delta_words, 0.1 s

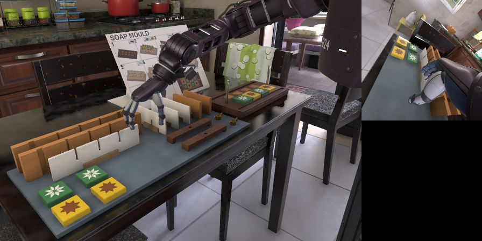R -88 302 642, -2 100 -9, -93 -5 -37, 62, tips 13 2 105, 18 77 105, 3 77 105, -10 77 102, -22 75 92. Base. Camera 1166, 0 42 91, 100 1 0

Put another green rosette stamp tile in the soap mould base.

R left 38 down 7 near 39 tipaway 1 ccw 9 open 1t500500500i500500500m500499500r500500500l499503499 B500500500
